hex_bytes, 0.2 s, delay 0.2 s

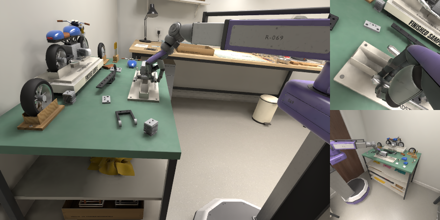R -19 265 772, 13 98 -16, -99 13 -4, 13, tips 14 32 122, 24 60 122, 6 61 123, -8 29 64, -17 31 56. Base. Camera 1201, 5 48 88, 99 -11 0

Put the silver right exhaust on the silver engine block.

7CF801806800800800FFF800800800800800800800800800800800800800800800800800800
